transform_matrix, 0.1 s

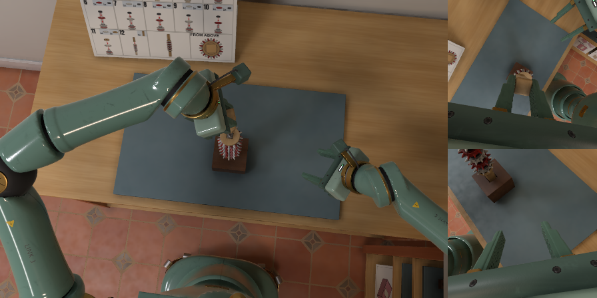R 473 -195 169, 27 51 -82, 89 -45 2, 59. L 511 16 354, 12 -35 -93, -94 -33 0, 23. Base. Camera 274 -21 1125, 21 5 -98, 13 -99 -2
right matrix: 0.356 0.895 0.270 0.473 0.737 -0.446 0.507 -0.195 0.575 0.019 -0.818 0.169; gripper: 0.059
left matrix: 0.305 -0.944 0.124 0.511 -0.876 -0.329 -0.352 0.016 0.373 -0.001 -0.928 0.354; gripper: 0.023
base: 0.000 0.000 0.000

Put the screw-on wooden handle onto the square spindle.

right matrix: 0.356 0.894 0.271 0.473 0.737 -0.447 0.507 -0.196 0.574 0.019 -0.819 0.169
left matrix: 0.331 -0.935 0.124 0.499 -0.867 -0.354 -0.350 0.015 0.371 0.008 -0.928 0.344; gripper: 0.000
